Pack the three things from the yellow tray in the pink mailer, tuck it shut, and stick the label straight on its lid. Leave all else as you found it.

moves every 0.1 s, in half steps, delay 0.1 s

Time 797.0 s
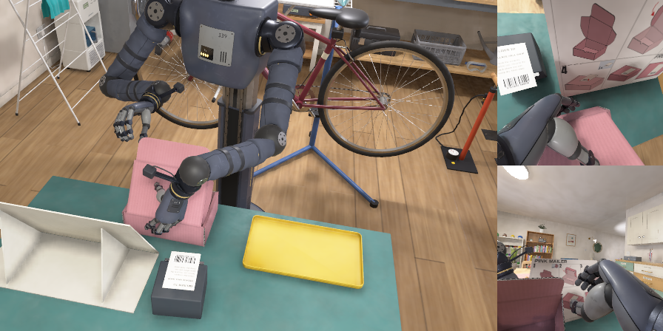C538 R433685511507555417439436453026t515526624i521567625m504567625r487568621l472569609e390702617 L451713470453556568511427568096t515512623i521395625m504395626r488394622l473399604e529683514

R533474500501482534500
R536476498500482533500
R550476492502484532500e497484454
R566478487503484533500e511488436
R577482481501484534500e524492429
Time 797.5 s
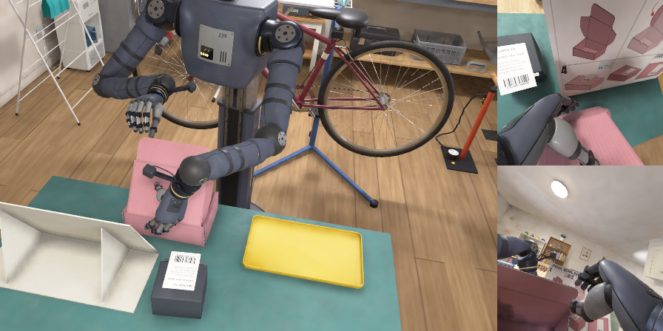C538 R445677510501558418473422444026t515526624i521567625m504567625r487568621l472569609e387698608 L451713470453556568511427568096t515512623i521395625m504395626r488394622l473399604e529683514

R580484479502484532500e531492428
R567486482501486527500
R550490487500490520500
R525496493500494510500
R507498500
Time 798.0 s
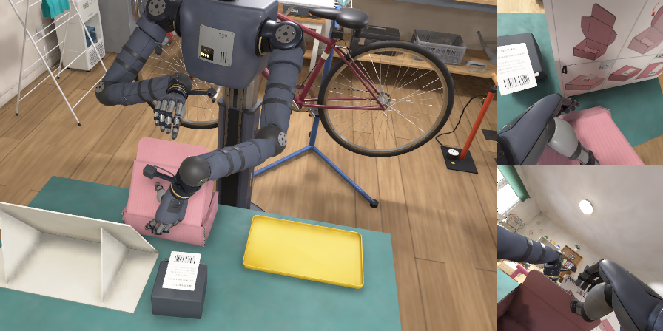C538 R462674505496558419501419442026t515526624i521567625m504567625r487568621l472569609e394696591 L451713470453556568511427568096t515512623i521395625m504395626r488394622l473399604e529683514

Lt500499500
hold
R500500497
R506506488496504501500
R509512478491506502500
